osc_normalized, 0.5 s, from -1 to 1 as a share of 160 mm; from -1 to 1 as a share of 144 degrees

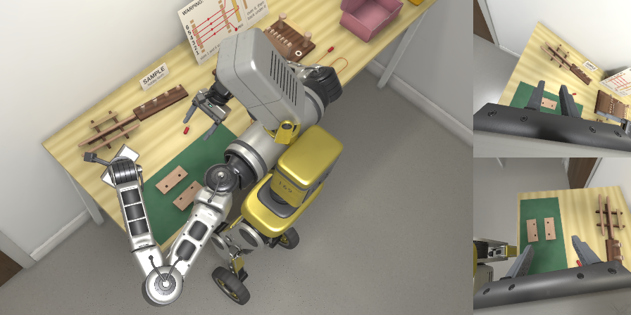R 292 68 228, 9 61 -79, 99 5 15, 75. L 347 338 306, 57 -23 -79, 11 -93 35, 30. Base. Camera -266 623 1557, 26 -38 -89, -74 -67 6

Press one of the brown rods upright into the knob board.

[-0.319, 0.479, -0.493, -0.080, 0.037, -0.013, -0.36, 0.542, -0.296, -0.533, -0.115, 0.114, 0.141, 0.46, 0.000, 0.000, 0.000]
